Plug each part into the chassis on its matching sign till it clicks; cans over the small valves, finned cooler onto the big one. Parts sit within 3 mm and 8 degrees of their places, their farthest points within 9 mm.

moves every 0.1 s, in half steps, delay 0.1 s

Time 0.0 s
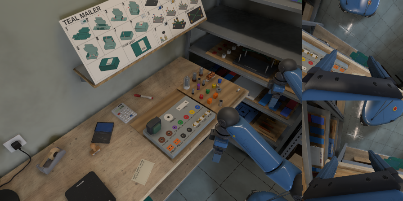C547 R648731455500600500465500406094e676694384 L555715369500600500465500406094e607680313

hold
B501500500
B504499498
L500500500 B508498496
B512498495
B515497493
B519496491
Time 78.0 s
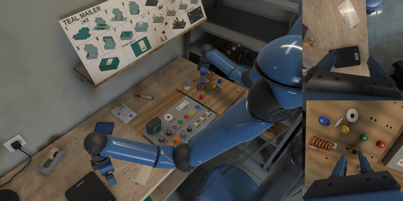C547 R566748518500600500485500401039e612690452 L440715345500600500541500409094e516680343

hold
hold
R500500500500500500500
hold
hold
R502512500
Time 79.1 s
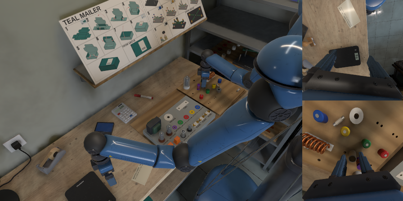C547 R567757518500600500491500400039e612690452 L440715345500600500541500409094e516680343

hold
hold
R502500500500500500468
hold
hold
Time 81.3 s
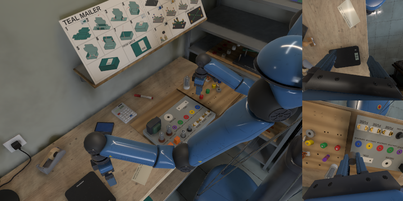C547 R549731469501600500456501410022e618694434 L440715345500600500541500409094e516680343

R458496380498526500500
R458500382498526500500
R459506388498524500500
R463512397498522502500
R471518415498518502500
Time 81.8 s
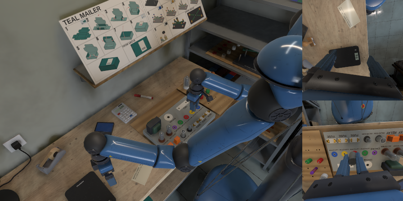C547 R538731438501600501436501423022e614693430 L440715345500600500541500409094e516680343

R479526436498514500500
R487526463498510500500
R493520483
R496510496
R500504500
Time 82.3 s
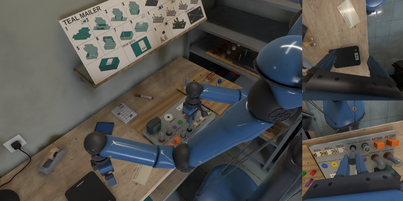C547 R534736426501600500429500430022e612693428 L440715345500600500541500409094e516680343

R500500500
hold
hold
hold
hold
R500506500
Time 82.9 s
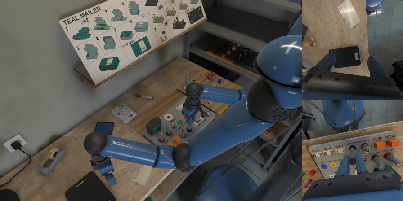C547 R534737426500600500429500430022e612693428 L440715345500600500541500409094e516680343

R500514500
R500516500
R500516500
R500516500
R500516500
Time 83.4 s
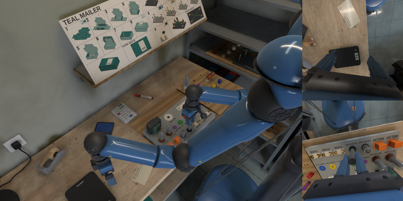C547 R534741426500600500429500430022e612693428 L440715345500600500541500409094e516680343

R500522500
R502528500
R502530500
R502528500
R500524500
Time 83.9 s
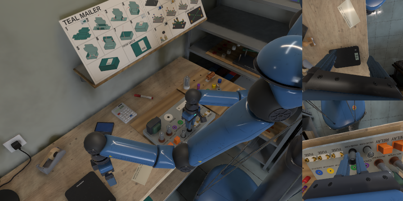C547 R534748426500600500429500430022e613693428 L440715345500600500541500409094e516680343

R500520500
R500516500
R500512500
R500506500
hold
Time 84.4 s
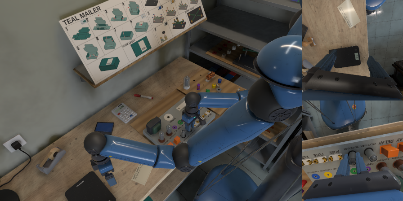C547 R534752426500600500429500430022e613693428 L440715345500600500541500409094e516680343

hold
R502500500500500500510
R502500500500500500507
R500500500
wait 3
R500500500500500500504
hold
hold
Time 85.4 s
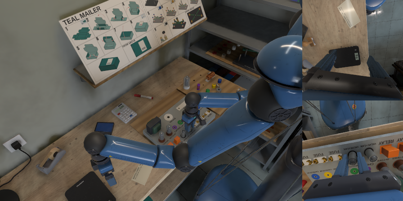C547 R534753426500600500429500430029e613693428 L440715345500600500541500409094e516680343

hold
hold
hold
R500492500
R502478500
R502464500
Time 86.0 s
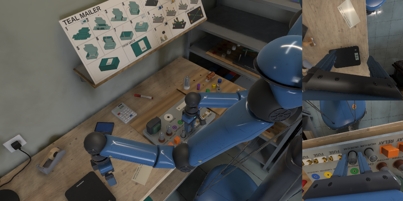C547 R534751426500600500429500430033e613693428 L440715345500600500541500409094e516680343

R500452502
R504452518
R512466545
R522480574
R528488599
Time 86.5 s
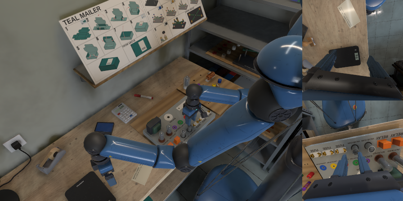C547 R536741433500600500429500430033e615694430 L440715345500600500541500409094e516680343

R531492609
R533498613
R531502613
R531504613
R531504615
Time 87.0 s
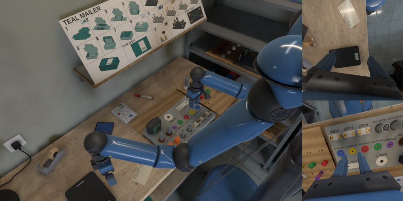C547 R544740463500600499429499430033e617694434 L440715345500600500541500409094e516680343

R533508615
R531510615
R531512613
R531514611
R528516603
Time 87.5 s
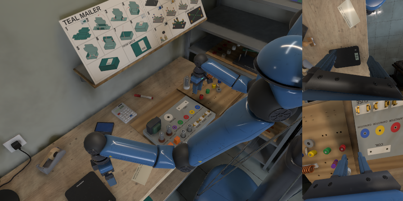C547 R553742494500600499429499430033e612692444 L440715345500600500541500409094e516680343

R523518586
R518518568
R512518547
R506516527
R503512510
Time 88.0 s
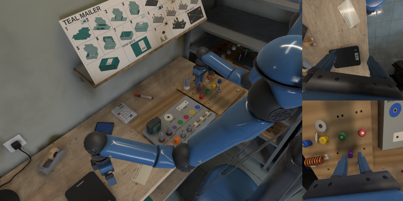C547 R558747513500600499429500430033e609689452 L440715345500600500541500409094e516680343

hold
hold
hold
hold
hold
R500512500
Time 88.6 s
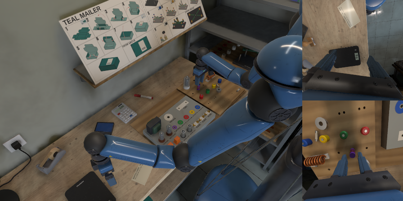C547 R559748514500600500429500430033e609689452 L440715345500600500541500409094e516680343

R500526500
R500532500
R500534500500500500494
R500528500
R500520500
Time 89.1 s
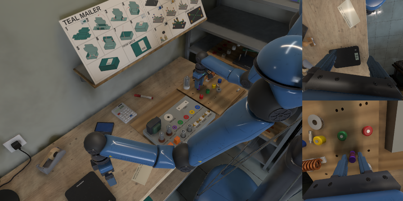C547 R558757514500600499429500430033e609689453 L440715345500600500541500409094e516680343

R502510500
hold
hold
R500500500500500500473
hold
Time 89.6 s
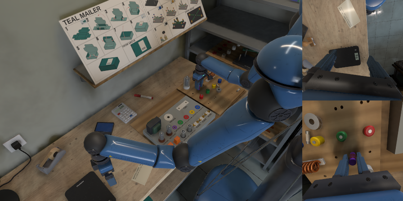C547 R559758514500600500429500430019e609689453 L440715345500600500541500409094e516680343

hold
hold
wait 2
R500486500
R498472496
R490462481
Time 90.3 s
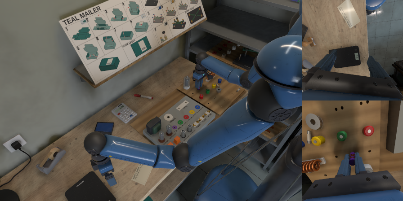C547 R558755514500600500429500430018e609689452 L440715345500600500541500409094e516680343

R479456460
R463458433
R451464410
R444472397
R441478393
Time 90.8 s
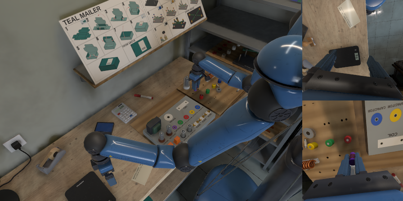C547 R548745494501600500429501430018e609691444 L440715345500600500541500409094e516680343

R441482391
R441486391
R441492391
R439494391
R439496389
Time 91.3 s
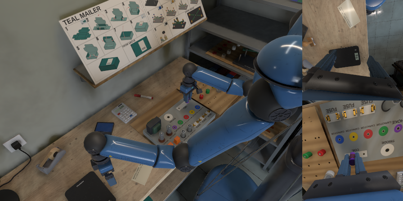C547 R531741464501600500429501430018e606691437 L440715345500600500541500409094e516680343

R439498389
R441502395
R446506403
R455510420
R465512439
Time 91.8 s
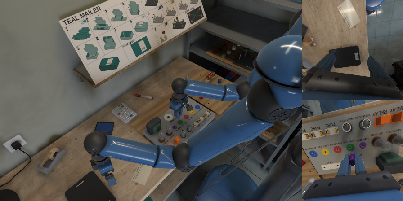C547 R516743437501600500429501430018e596688431 L439715345500600500541500409094e516680343

R477514460
R490514479
R497508494
hold
hold
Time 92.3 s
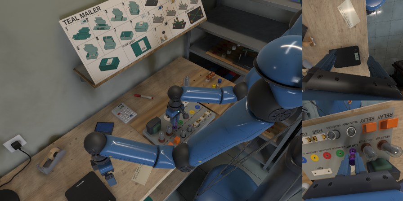C547 R513745431500600500429500430018e593687429 L440715345500600500541500409094e516680343

hold
hold
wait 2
R500508500
R500514498
R500516498
